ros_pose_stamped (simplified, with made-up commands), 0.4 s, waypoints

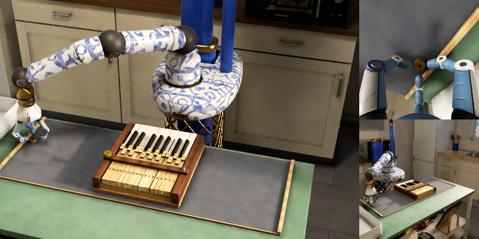R 470 -457 28, -1 0 -100, -1 -100 0, 36, tips 0 -26 132, 23 13 132, -22 13 132. Base. Camera 1909 507 1197, -80 -23 -55, -27 96 1
pose: {position: {x: 0.4699, y: -0.4567, z: 0.0281}, orientation: {x: 1.000, y: -0.007, z: -0.006, w: 0.001}}
gripper: {position: 0.0355}
thumb: {thumb_x: 0.0000, thumb_y: -0.0257, thumb_z: 0.1324}
index: {index_x: 0.0226, index_y: 0.0127, index_z: 0.1322}
middle: {middle_x: -0.0221, middle_y: 0.0130, middle_z: 0.1320}
base: {forward: 0.0000, left: 0.0000, turn_left: 0.000}

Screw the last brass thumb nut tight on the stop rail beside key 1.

pose: {position: {x: 0.4709, y: -0.4570, z: 0.0129}, orientation: {x: 1.000, y: -0.007, z: -0.005, w: 0.001}}
gripper: {position: 0.0357}
thumb: {thumb_x: 0.0000, thumb_y: -0.0261, thumb_z: 0.1324}
index: {index_x: 0.0229, index_y: 0.0132, index_z: 0.1320}
middle: {middle_x: -0.0220, middle_y: 0.0130, middle_z: 0.1321}
base: {forward: 0.0000, left: 0.0001, turn_left: 0.000}
